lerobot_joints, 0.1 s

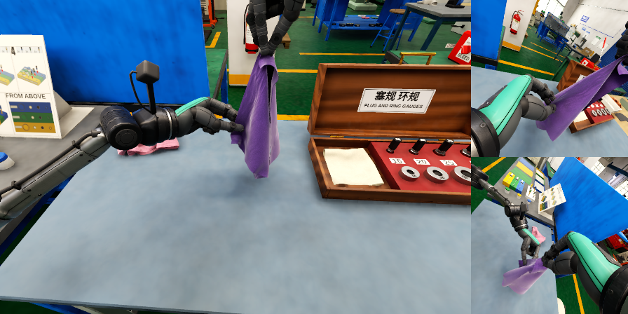R joints 136 37 -104 89 136 -58 -23, 504 -18 343, 4 12 -99, 33 93 13, 0, tips 16 42 125, 24 47 125, 8 51 126, -10 43 56, -22 42 51. L joints 44 51 -38 120 65 -36 75, 516 29 183, 1 -92 -39, -100 -1 0, 1, tips 15 -38 124, 23 -55 125, 6 -55 125, -10 -41 63, -22 -40 57. Torso joints 229. Base. Head 4 36. Camera 149 6 443, 72 6 -70, 7 -100 -1
{"right_j1.pos": 135.9, "right_j2.pos": 37.3, "right_j3.pos": -104.2, "right_j4.pos": 89.1, "right_j5.pos": 135.7, "right_j6.pos": -58.5, "right_j7.pos": -22.9, "right_grip.pos": 0, "right_thumb_x.pos": 15.6, "right_thumb_y.pos": 41.7, "right_thumb_z.pos": 124.9, "right_index_x.pos": 23.7, "right_index_y.pos": 47.4, "right_index_z.pos": 124.8, "right_middle_x.pos": 8.0, "right_middle_y.pos": 51.2, "right_middle_z.pos": 126.2, "right_ring_x.pos": -10.0, "right_ring_y.pos": 43.1, "right_ring_z.pos": 55.9, "right_little_x.pos": -21.7, "right_little_y.pos": 41.8, "right_little_z.pos": 51.2, "left_j1.pos": 43.6, "left_j2.pos": 51.0, "left_j3.pos": -38.5, "left_j4.pos": 119.7, "left_j5.pos": 65.2, "left_j6.pos": -35.9, "left_j7.pos": 74.5, "left_grip.pos": 2, "left_thumb_x.pos": 14.8, "left_thumb_y.pos": -38.5, "left_thumb_z.pos": 124.0, "left_index_x.pos": 23.3, "left_index_y.pos": -54.7, "left_index_z.pos": 124.9, "left_middle_x.pos": 6.3, "left_middle_y.pos": -55.3, "left_middle_z.pos": 125.2, "left_ring_x.pos": -9.6, "left_ring_y.pos": -41.0, "left_ring_z.pos": 63.2, "left_little_x.pos": -21.6, "left_little_y.pos": -39.7, "left_little_z.pos": 57.2, "t1.pos": 228.8, "forward.pos": 0.0, "left.pos": 0.0, "turn_left.pos": 0.0, "pan.pos": 4.0, "tilt.pos": 36.0}

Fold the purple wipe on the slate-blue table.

{"right_j1.pos": 135.9, "right_j2.pos": 37.3, "right_j3.pos": -104.2, "right_j4.pos": 89.1, "right_j5.pos": 135.7, "right_j6.pos": -58.5, "right_j7.pos": -22.9, "right_grip.pos": 0, "right_thumb_x.pos": 16.9, "right_thumb_y.pos": 60.7, "right_thumb_z.pos": 117.3, "right_index_x.pos": 21.2, "right_index_y.pos": 40.6, "right_index_z.pos": 121.8, "right_middle_x.pos": 5.6, "right_middle_y.pos": 40.8, "right_middle_z.pos": 121.0, "right_ring_x.pos": -10.0, "right_ring_y.pos": 42.8, "right_ring_z.pos": 55.7, "right_little_x.pos": -21.1, "right_little_y.pos": 41.2, "right_little_z.pos": 51.5, "left_j1.pos": 42.8, "left_j2.pos": 51.1, "left_j3.pos": -38.7, "left_j4.pos": 119.6, "left_j5.pos": 64.9, "left_j6.pos": -35.1, "left_j7.pos": 74.1, "left_grip.pos": 2, "left_thumb_x.pos": 14.9, "left_thumb_y.pos": -38.1, "left_thumb_z.pos": 123.9, "left_index_x.pos": 23.3, "left_index_y.pos": -54.7, "left_index_z.pos": 124.9, "left_middle_x.pos": 6.3, "left_middle_y.pos": -55.1, "left_middle_z.pos": 125.4, "left_ring_x.pos": -9.6, "left_ring_y.pos": -40.0, "left_ring_z.pos": 64.2, "left_little_x.pos": -21.3, "left_little_y.pos": -39.7, "left_little_z.pos": 57.1, "t1.pos": 228.8, "forward.pos": 0.1, "left.pos": -0.2, "turn_left.pos": 0.0, "pan.pos": 4.0, "tilt.pos": 35.9}
